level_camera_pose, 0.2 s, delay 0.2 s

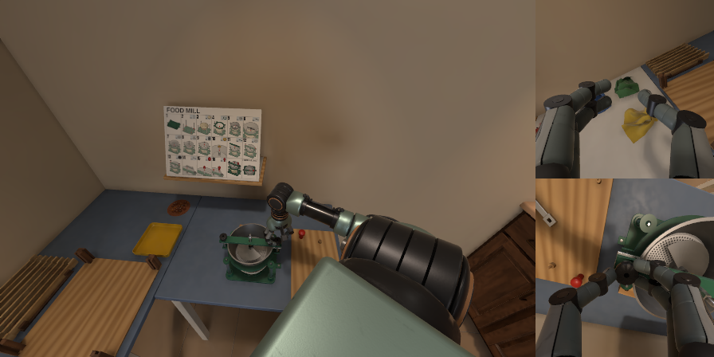R 41 688 450, 0 100 0, -97 0 -23, 19, tips 0 -18 144, 12 18 146, -12 18 146. L -585 532 -57, -91 34 23, 36 39 85, 32, tips 0 25 145, 12 -24 147, -12 -24 147. Base. Head -48 40. Camera 896, 0 64 77, 100 0 0
R510672362500600500403500477019t500500500i500500500m500500500 L354633236409534523536539585032t500500500i500500500m500500500 B500500500 E500500

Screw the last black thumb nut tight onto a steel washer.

R510672362501600500422500562004t500527486i500480492m500477490 L354633236409534523536539585033t500501500m500499500
